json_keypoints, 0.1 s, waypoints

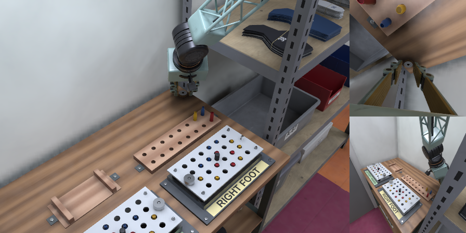R 986 360 884, 43 -25 -87, 50 87 -1, 40. Base. Camera 153 950 1688, 61 -41 -68, -54 -84 1
{"arm": {"points": [934.9, 390.5, 988.5, 971.2, 333.9, 884.7, 1000.9, 386.0, 884.0]}, "base": [0.0, 0.0, 0.000]}

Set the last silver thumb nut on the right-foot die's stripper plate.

{"arm": {"points": [934.6, 389.7, 985.9, 971.4, 333.8, 881.8, 1000.9, 386.0, 881.5]}, "base": [0.4, 0.3, 0.001]}
